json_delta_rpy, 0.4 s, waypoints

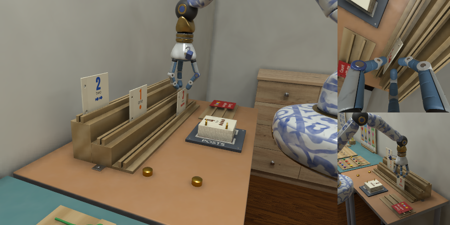R 544 -116 124, 1 0 -100, 100 0 1, 27, tips 0 -26 146, 17 10 145, -17 10 145. Base. Camera 277 701 301, 34 -89 -31, -93 -37 5

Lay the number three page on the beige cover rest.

{"arm": {"position": {"x": -3.9, "y": 0.9, "z": -20.2}, "rotation": {"roll": 0.1, "pitch": 0.2, "yaw": 0.1}, "grip": 0.13, "thumb": {"thumb_x": 0.0, "thumb_y": 7.2, "thumb_z": 1.1}, "index": {"index_x": -2.8, "index_y": -1.3, "index_z": 1.2}, "middle": {"middle_x": 2.9, "middle_y": -1.3, "middle_z": 1.2}}, "base": {"forward": 0.0, "left": -0.2, "turn_left": 0.0}}
